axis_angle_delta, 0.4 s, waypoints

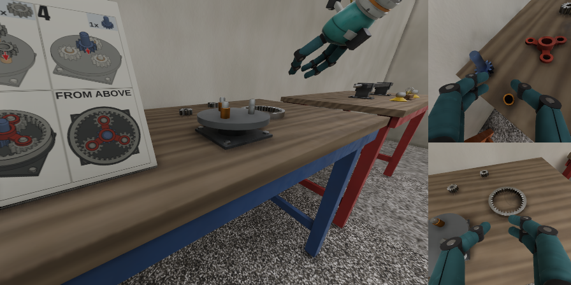R 588 -335 162, 76 13 -64, 17 -99 0, 30, tips 0 -25 146, 12 23 146, -12 23 147. L 666 546 65, 72 -32 -61, -56 -79 -25, 38, tips 0 28 146, 12 -27 147, -12 -27 147. Base. Camera 192 -18 140, 90 -18 -39, -20 -98 0

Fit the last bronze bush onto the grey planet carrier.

right position: 0.0 0.0 0.0; rotation: -0.32 -0.84 0.44 0.2; gripper: 3.0; thumb: 0.0 -0.1 0.0; index: 0.0 -0.1 0.0; middle: 0.0 0.0 0.0
left position: 0.0 0.2 -1.4; rotation: 0.45 -0.70 0.55 0.3; gripper: 3.8; thumb: 0.0 0.0 0.0; index: 0.0 0.0 0.0; middle: 0.0 0.0 0.0
base: 0.1 0.0 0.0
